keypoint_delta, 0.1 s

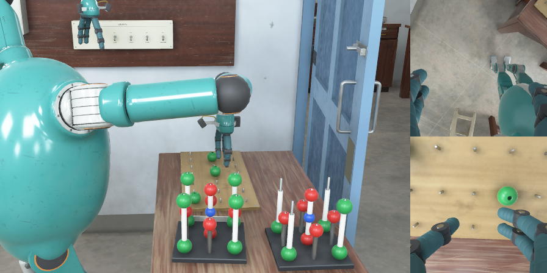R 63 573 1393, 0 100 0, -16 0 99, 49, tips 0 -34 145, 12 32 146, -12 33 147. L -396 268 1716, 0 100 0, 61 0 -79, 126, tips 0 75 145, 12 -74 147, -12 -74 147. Base. Camera 657, 0 34 94, 100 -1 0

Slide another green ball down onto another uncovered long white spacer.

R479519534501500496500500504t500500500i500500500m500500500 L500500500 B500500500
